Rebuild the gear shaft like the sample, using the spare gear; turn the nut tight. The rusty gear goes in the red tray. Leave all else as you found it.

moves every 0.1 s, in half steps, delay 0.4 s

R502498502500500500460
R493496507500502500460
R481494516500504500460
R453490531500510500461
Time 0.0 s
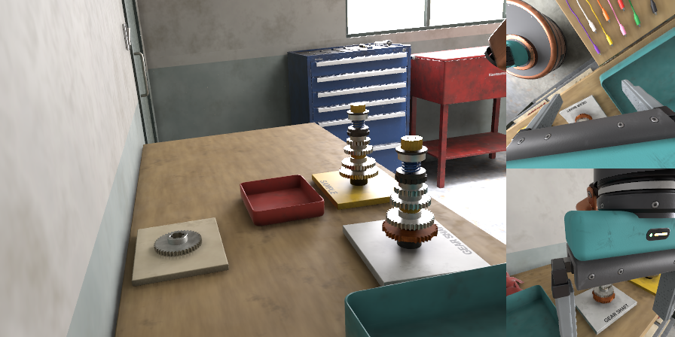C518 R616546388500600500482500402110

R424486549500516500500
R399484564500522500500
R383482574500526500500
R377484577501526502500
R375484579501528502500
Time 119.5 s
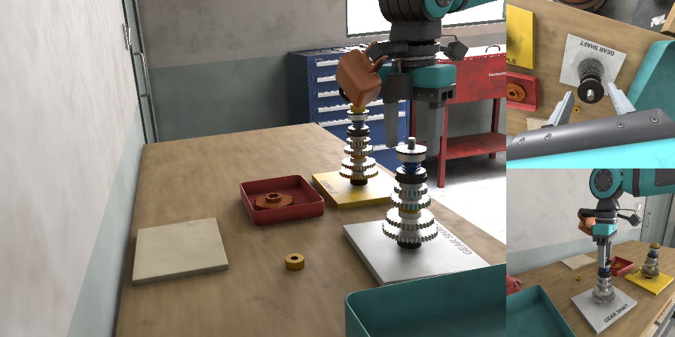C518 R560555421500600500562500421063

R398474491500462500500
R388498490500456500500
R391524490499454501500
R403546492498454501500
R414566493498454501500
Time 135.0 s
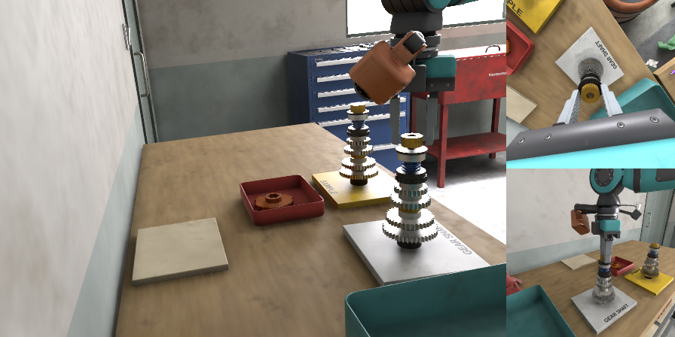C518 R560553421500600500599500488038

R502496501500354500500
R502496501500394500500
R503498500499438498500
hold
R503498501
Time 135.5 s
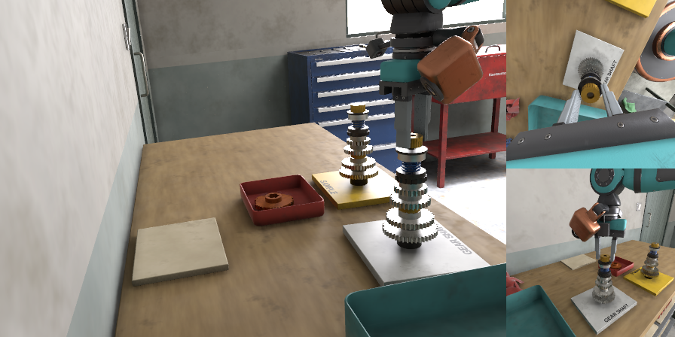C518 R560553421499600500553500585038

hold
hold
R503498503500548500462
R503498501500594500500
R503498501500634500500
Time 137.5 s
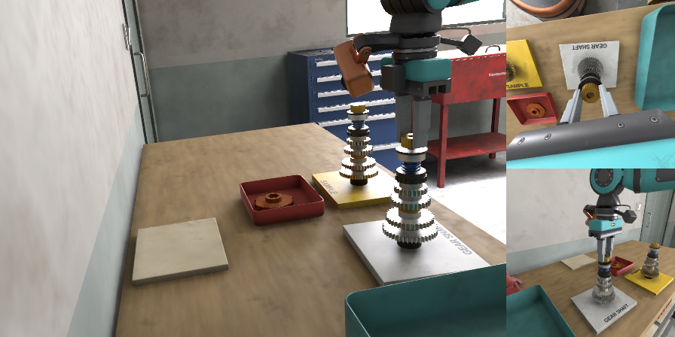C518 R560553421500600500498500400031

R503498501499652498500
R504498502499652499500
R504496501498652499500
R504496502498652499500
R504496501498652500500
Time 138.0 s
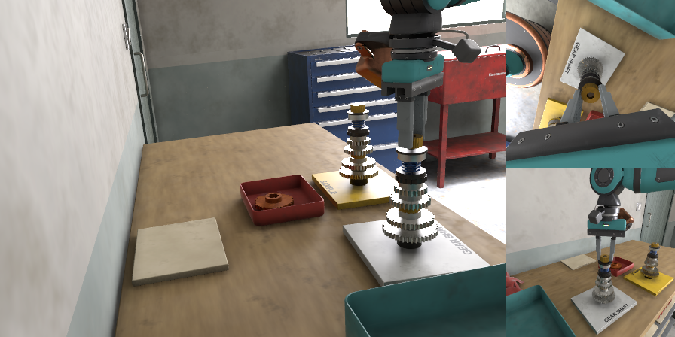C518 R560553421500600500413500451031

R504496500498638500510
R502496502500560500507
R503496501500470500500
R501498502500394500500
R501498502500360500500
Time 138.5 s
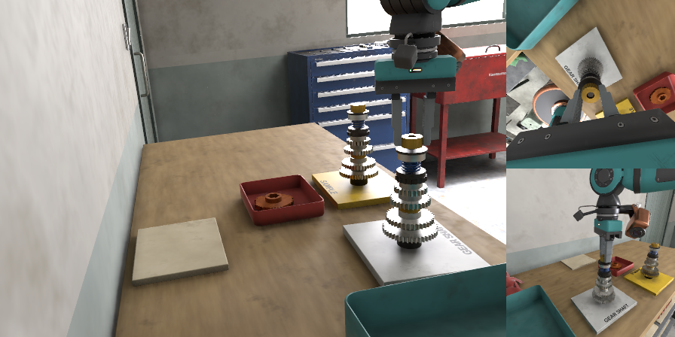C518 R560553421500600500412500548041

R503498501500350500500
R502498502500348500500
R502498500500348500500
R502498501500348500500
R503496502499348502500
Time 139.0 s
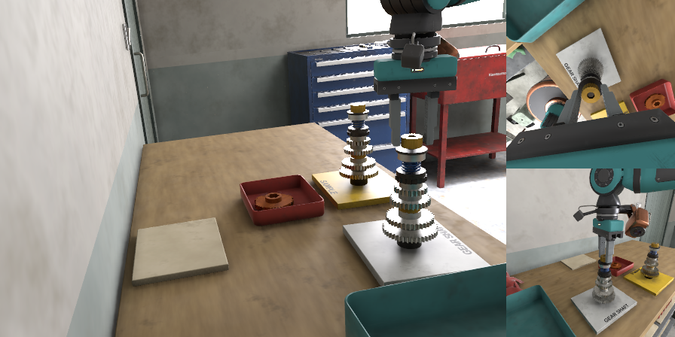C518 R560553421500600500400500491038

R503496503499348502500
R504496502498348501500
R503498501500348500500
R502498502500346500500
R502498502500346500500
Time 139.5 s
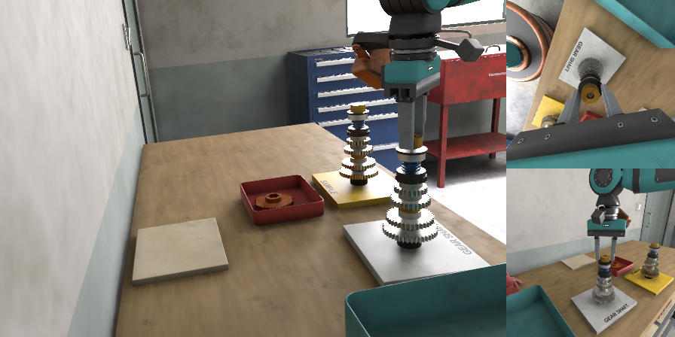C518 R560553421500600500458500409038

R502496502500348502500
R502496501499348502500
R502496501499348502500
R503498503500348500500
R502498503500348500500
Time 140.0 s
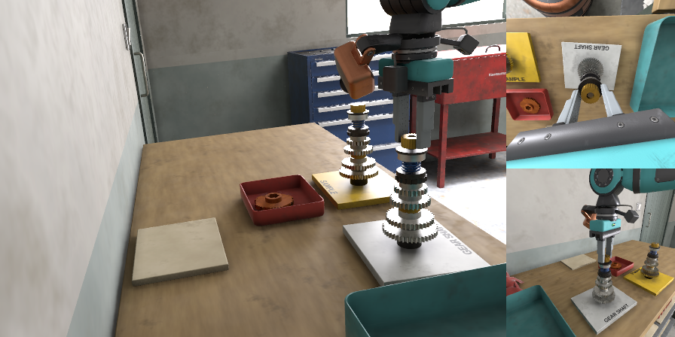C518 R560553421500600500558500418038

R503498503500348500500
R502496502500348500500
R502496500500348500500
R502496501500348500500
R502498501500354500500
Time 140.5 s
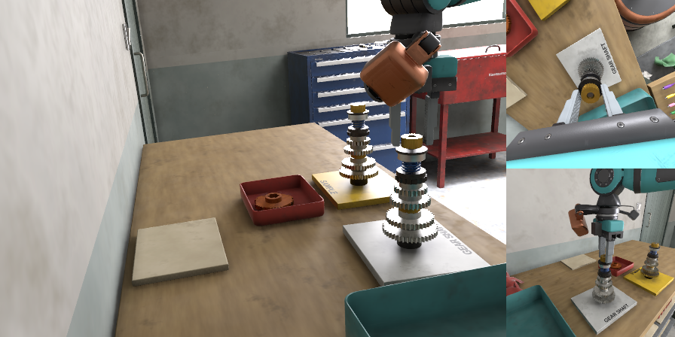C518 R560553421500600500600500509038

R503498503500394500500
R502498503500438500500
hold
hold
hold
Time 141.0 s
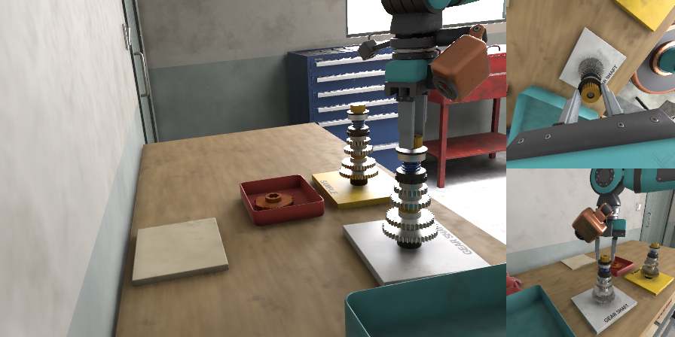C518 R560553421499600500547501588038

hold
R503496501500548500462
R503498501500594500500
R503498501500634500500
R503498501500648500500
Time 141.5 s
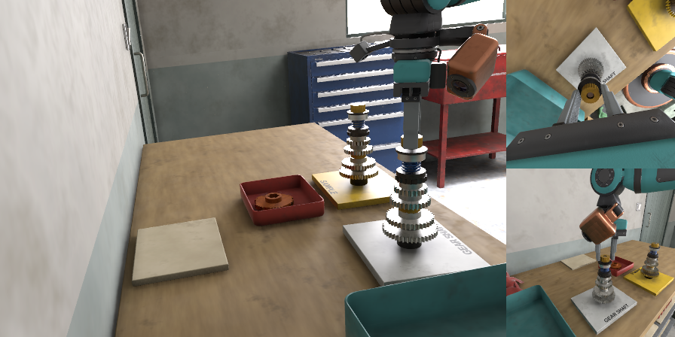C518 R560553421500600500537500593038

R504498502500652500500
R503498502500652500500
R504498502498652499500
R504498501498652500500
R502498502498652500500
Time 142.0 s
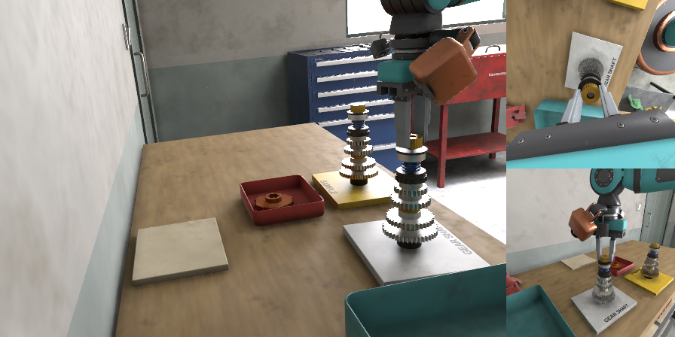C518 R560553421500600500592500539031

R502498502500652500500
R503498501500652500500
R503498500500654500500
R504498501500654500500
R503498502500654500500
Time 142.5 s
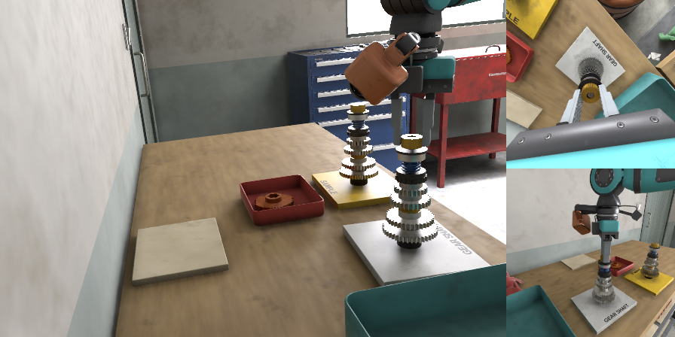C518 R560553421500600500580500440031

R504498501498652499500
R504498502498652500500
R502498502498652500500
R503498501500652500500
R503498501500652500500
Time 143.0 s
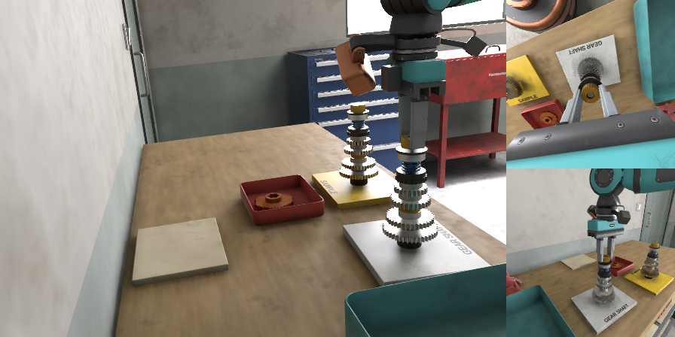C518 R560554421500600500478500402031

R503498500500652500500
R503498502500652500500
R504498502500654500500
R504498501498654500500
R502498502498638500510
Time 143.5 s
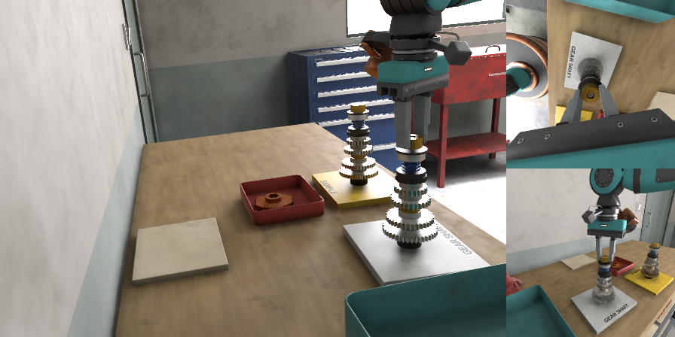C518 R560554421500600500405500470031

R502498502500560500507
R503496501500468500500
R503496501500394500500
R503496501500360500500
R503498501500350500500
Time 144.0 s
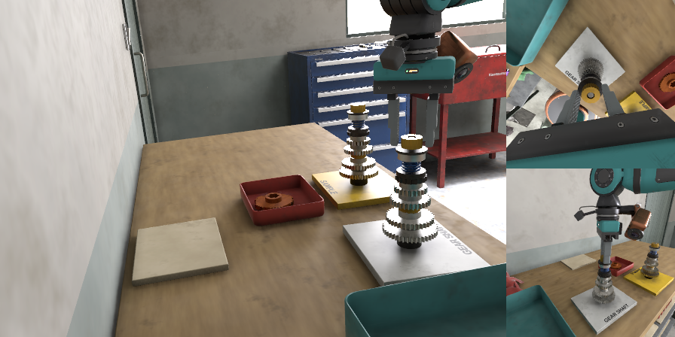C518 R560554421500600500414500550038

R502498502500348500500
R502498502500348500500
R501496503499348502500
R502496501499348502500
R502496501499346502500
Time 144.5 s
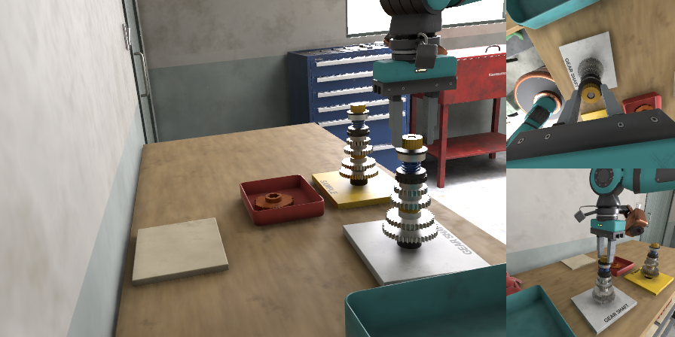C518 R560554421501600500408501461038

R504498502500346500500
R503498501500346500500
R502498502500348500500
R502498502500348502500
R502496502500348502500
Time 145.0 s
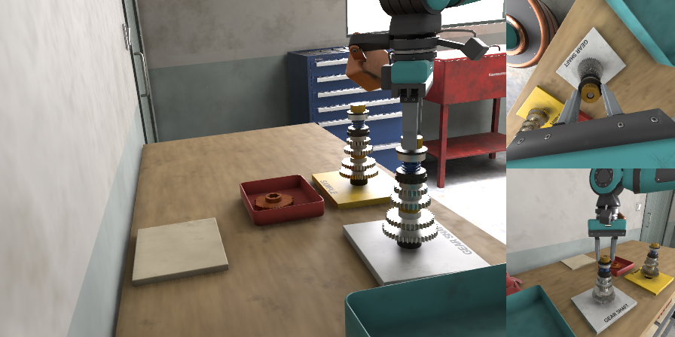C518 R560554421500600500488500401038

R504496502499348502500
R503496502498348499500
R503498503499348499500
R501498502500348500500
R503498501500348500500
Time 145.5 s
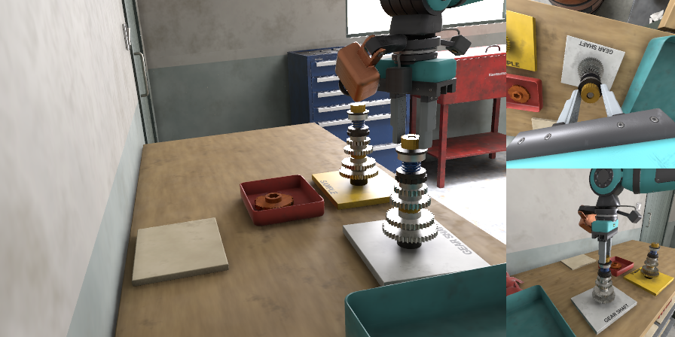C518 R560554421500600500573501432038

R502496502500348500500
R504496502500348500500
R501496503500348500500
R502498501500354500500
R502498501500394500500
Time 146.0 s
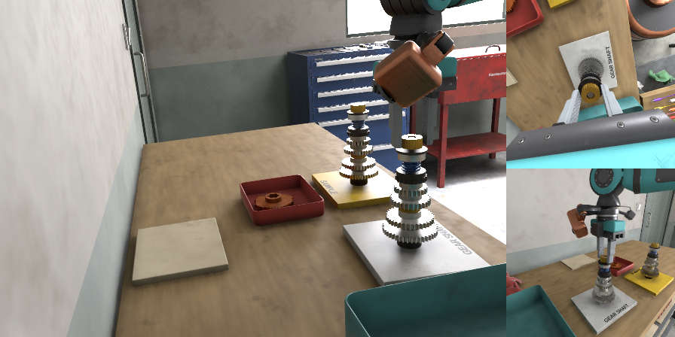C518 R560554421500600500592500539038

R503498500500438500500
hold
hold
hold
hold
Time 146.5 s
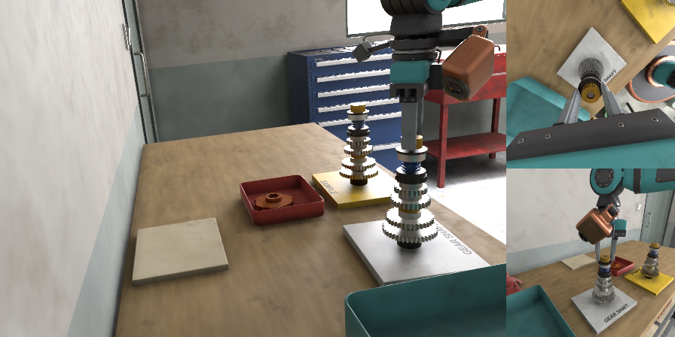C518 R560554421500600500540500592038

R503498501500548500462
R503498501500594500500
R503498501500634500500
R501498502500648500500
R501498501500652500500
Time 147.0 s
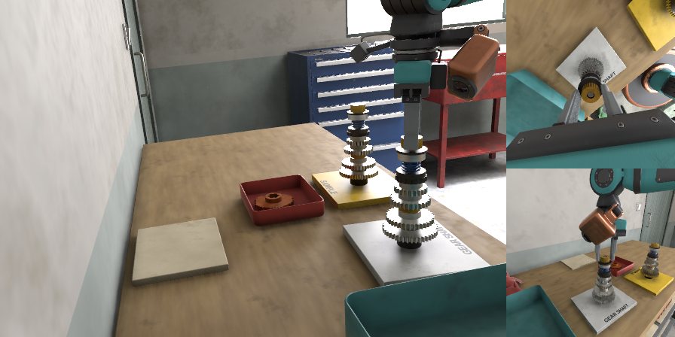C518 R560554421500600500540500592032

R503498502500652500500
R503498503500652500500
R504498503498652500500
R502498502500652500500
R502498502500654500500
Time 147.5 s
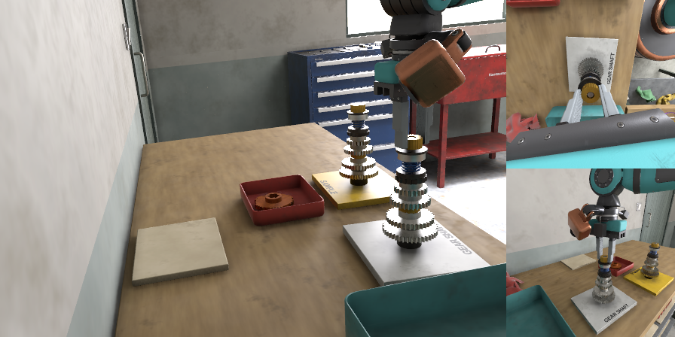C518 R560554421500600500598500519031

R503498503500654500500
R504498502500652500500
R503498503500652500500
R503498502500652500500
R504498501500652500500
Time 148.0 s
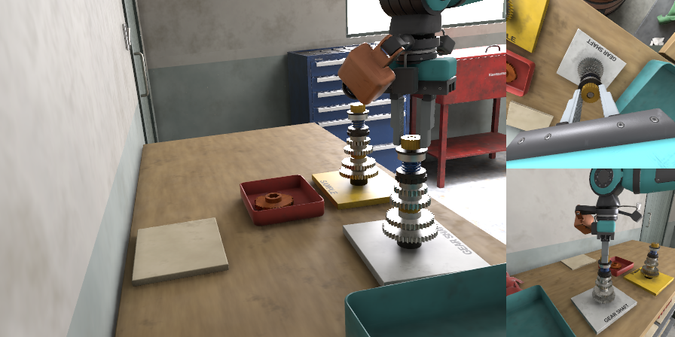C518 R560554421500600500557500418031

R504498500500652500500
R504498502500652500500
R504498501500654500500
R503498501500654500500
R503498500500652500500
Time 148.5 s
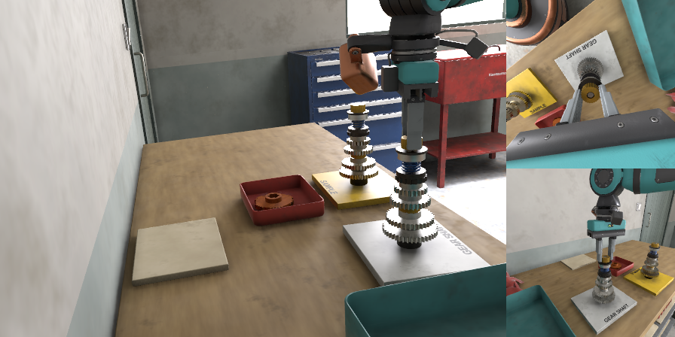C518 R560554421500600500458500409031

R504498501500652500500
R504498502500652500500
R502498500500652500500
R502498500500638500510
R502498500500560500507
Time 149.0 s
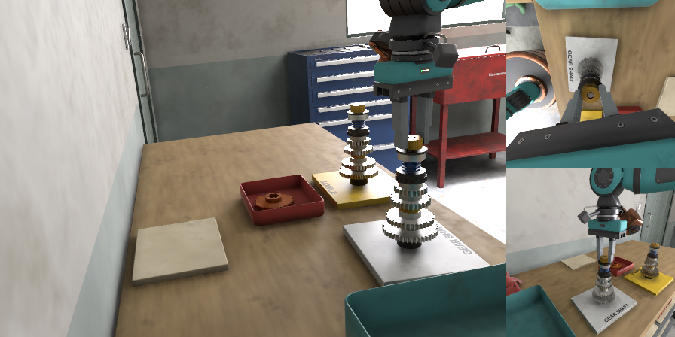C518 R560554421500600500400500491031

R503496501498470501500
R504496502498394501500
R504496503498360501500
R503498501500350500500
R502498502500348500500
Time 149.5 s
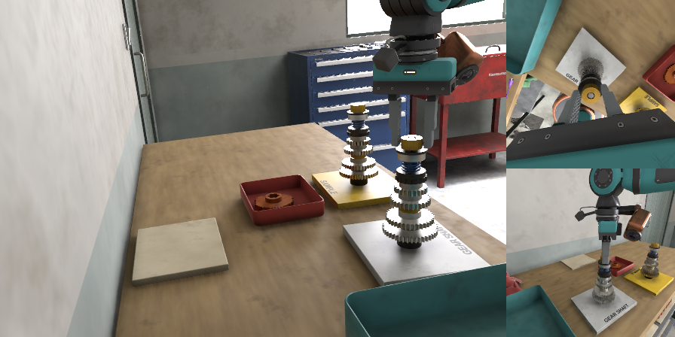C518 R560554421500600500408500539038

R502498502500348500500
R501496503499346502500
R502496501499346502500
R501496501500348503500
R503498500501348502500
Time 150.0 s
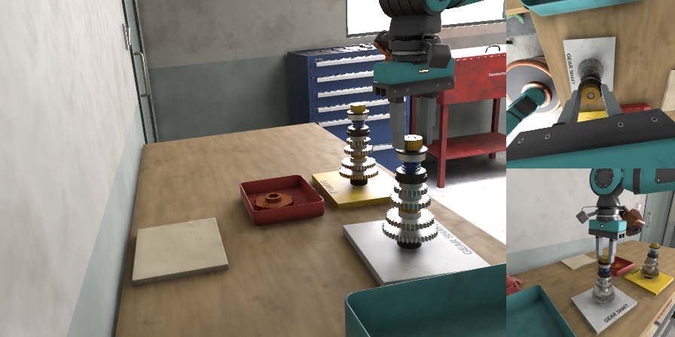C518 R560554421501600500413500451038

R503498501501348502500
R502498502500348500500
R502496502500348500500
R504496503498348500500
R504496502498348499500
